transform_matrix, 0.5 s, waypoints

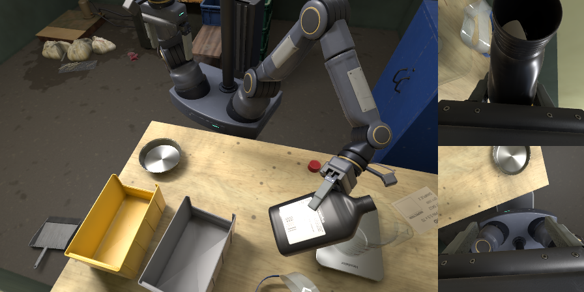R 308 26 385, 0 0 -100, 0 -100 0, 110. L 442 540 191, 91 -17 -38, 30 -36 88, 56. Camera 767 495 770, -50 -36 -79, -54 84 -4
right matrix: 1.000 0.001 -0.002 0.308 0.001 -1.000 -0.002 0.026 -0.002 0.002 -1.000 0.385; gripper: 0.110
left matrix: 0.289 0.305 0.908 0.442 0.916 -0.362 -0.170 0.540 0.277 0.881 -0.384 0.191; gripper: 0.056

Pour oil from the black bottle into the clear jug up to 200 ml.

right matrix: 1.000 0.001 -0.001 0.308 0.001 -1.000 0.000 0.026 -0.001 0.000 -1.000 0.385
left matrix: 0.273 0.249 0.929 0.444 0.932 -0.306 -0.192 0.538 0.237 0.919 -0.315 0.192; gripper: 0.050
